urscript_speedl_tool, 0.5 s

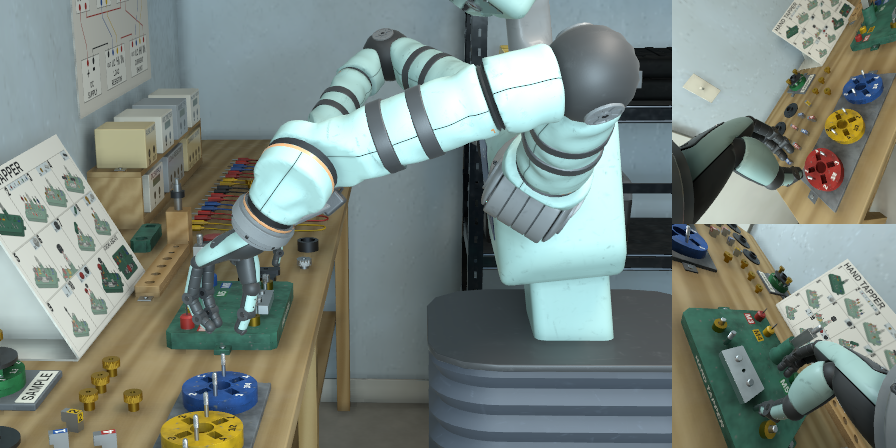R -135 529 1759, 1 100 -1, -95 0 -32, 45, tips 13 10 105, 19 68 105, 6 68 105. L -121 400 1115, 0 100 0, 91 0 -40, 19, tips 13 -23 105, 20 -55 105, 5 -55 105. Base. Camera 617, 0 26 97, 100 1 0

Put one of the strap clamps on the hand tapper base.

speedl(in_tool([-0.107, -0.031, -0.011, 0.00, 0.00, -0.73]), a=5) # right
rq_move(113) # right
set_thumb([0.000, 0.000, 0.000]) # right
set_index([0.000, 0.000, 0.000]) # right
set_middle([0.000, 0.000, 0.000]) # right
speedl(in_tool([0.000, 0.000, 0.000, 0.00, 0.00, 0.00]), a=5) # left
rq_move(194) # left
set_thumb([0.000, 0.000, 0.000]) # left
set_index([0.000, 0.000, 0.000]) # left
set_middle([0.000, 0.000, 0.000]) # left
set_base([0.000, 0.000, 0.000])
